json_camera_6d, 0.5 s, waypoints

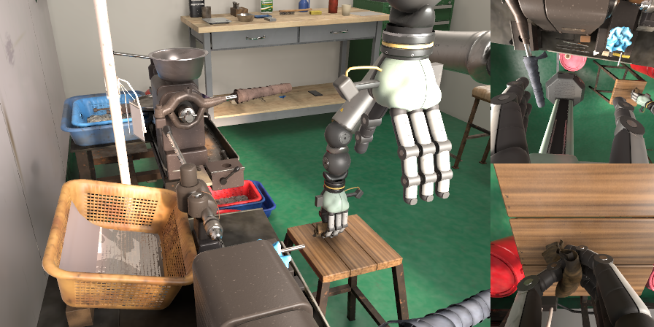R 256 204 1340, 1 91 42, 38 39 -84, 1, tips 0 -14 144, 23 -3 145, 0 5 148, -23 1 145. L 197 0 602, 2 90 43, -31 -40 86, 126, tips 0 76 145, 23 -74 147, 0 -74 147, -23 -74 147. Camera 1342, -2 -90 -43
{"right": {"position": [0.256, 0.204, 1.340], "rotation": [0.925, -0.165, 0.341, 0.379, 0.390, -0.839], "gripper": 0.001, "thumb": [0.000, -0.014, 0.144], "index": [0.023, -0.003, 0.145], "middle": [0.000, 0.005, 0.148], "ring": [-0.023, 0.001, 0.145]}, "left": {"position": [0.197, 0.000, 0.602], "rotation": [-0.952, 0.147, -0.270, -0.307, -0.401, 0.863], "gripper": 0.126, "thumb": [0.000, 0.076, 0.145], "index": [0.023, -0.074, 0.147], "middle": [0.000, -0.074, 0.147], "ring": [-0.023, -0.074, 0.147]}}

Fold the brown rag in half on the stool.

{"right": {"position": [0.257, 0.205, 1.338], "rotation": [0.925, -0.168, 0.341, 0.380, 0.389, -0.839], "gripper": 0.000, "thumb": [0.000, -0.008, 0.142], "index": [0.023, -0.003, 0.145], "middle": [0.000, -0.001, 0.145], "ring": [-0.023, 0.000, 0.145]}, "left": {"position": [0.197, 0.000, 0.602], "rotation": [-0.952, 0.146, -0.270, -0.307, -0.402, 0.863], "gripper": 0.126, "thumb": [0.000, 0.076, 0.145], "index": [0.023, -0.074, 0.147], "middle": [0.000, -0.074, 0.147], "ring": [-0.023, -0.074, 0.147]}}
